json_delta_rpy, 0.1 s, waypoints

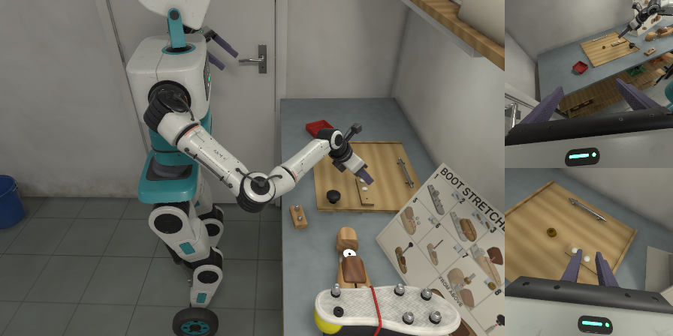R 652 -152 83, 60 22 -77, 34 -94 1, 33. L 204 377 321, 74 -32 -59, -41 -91 -2, 128. Base. Camera 248 -1067 843, 2 80 -60, 100 -5 -4

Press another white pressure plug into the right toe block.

{"right": {"position": {"x": 3.2, "y": 1.1, "z": -10.2}, "rotation": {"roll": -0.1, "pitch": 0.1, "yaw": 0.0}}, "left": {"position": {"x": 0.8, "y": 0.4, "z": 0.6}}, "base": {"forward": -0.4, "left": 0.1, "turn_left": 0.0}}
